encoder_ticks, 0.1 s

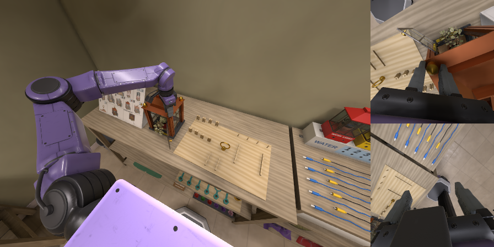R joints 167 17 -22 85 17 -91 48, 462 -479 400, 0 0 -100, -71 -71 0, 94. L joints 123 61 57 103 73 100 150, 501 317 229, 0 0 -100, 57 82 0, 30. Torso joints 841. Base. Head 26 50. Camera 119 34 692, 58 28 -77, 44 -90 0
3946,2238,1793,3011,2239,1009,2600,94,3447,2745,2692,3214,2880,3187,3758,30,841,0,0,2048,2345,2617

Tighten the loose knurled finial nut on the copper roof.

3947,2238,1793,3012,2239,1009,2599,94,3439,2747,2699,3216,2874,3187,3891,30,841,0,0,2048,2345,2617
